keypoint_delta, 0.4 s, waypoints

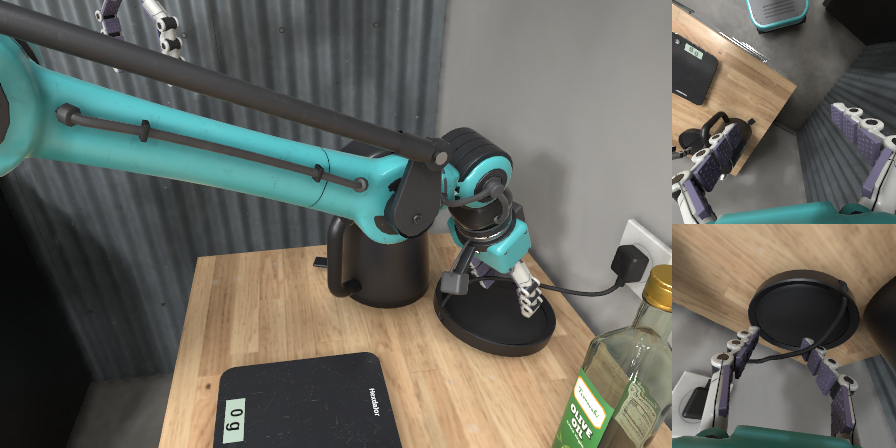R 224 441 508, 37 88 28, -57 -2 82, 68. L -267 175 665, 0 100 0, -79 0 61, 116. Camera 531, -2 54 84, 100 3 0

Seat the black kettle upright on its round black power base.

R491491485472510492531495486 L499500500501500500501500500
